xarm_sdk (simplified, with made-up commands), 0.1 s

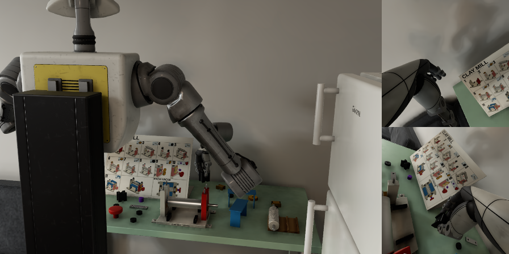R 551 -288 159, 2 0 -100, 75 66 1, 22, tips 15 31 134, 25 69 135, 7 69 135, -12 68 131. L 629 242 400, 0 0 -100, -100 0 0, 104, tips 9 10 133, 25 -112 135, 7 -113 135, -11 -113 131. Base. Camera -1015 -509 707, 96 17 -21, 18 -98 1
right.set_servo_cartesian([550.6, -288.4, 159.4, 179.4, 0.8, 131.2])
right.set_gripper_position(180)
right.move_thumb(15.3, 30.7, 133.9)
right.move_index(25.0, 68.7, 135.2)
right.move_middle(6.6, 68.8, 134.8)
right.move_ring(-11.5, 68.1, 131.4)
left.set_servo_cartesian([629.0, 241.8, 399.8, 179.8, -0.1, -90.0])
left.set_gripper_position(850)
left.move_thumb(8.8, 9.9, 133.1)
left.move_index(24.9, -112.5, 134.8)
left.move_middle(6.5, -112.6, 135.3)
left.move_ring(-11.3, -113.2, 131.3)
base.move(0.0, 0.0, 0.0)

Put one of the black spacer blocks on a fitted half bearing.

right.set_servo_cartesian([490.5, -285.4, 196.0, 179.8, -0.3, 145.7])
right.set_gripper_position(57)
right.move_thumb(16.4, 48.9, 128.6)
right.move_index(23.6, 57.6, 131.3)
right.move_middle(6.4, 63.7, 133.0)
right.move_ring(-11.4, 64.9, 130.4)
left.set_servo_cartesian([629.0, 241.8, 400.1, 179.8, -0.1, -90.0])
base.move(-0.1, 0.0, 0.0)
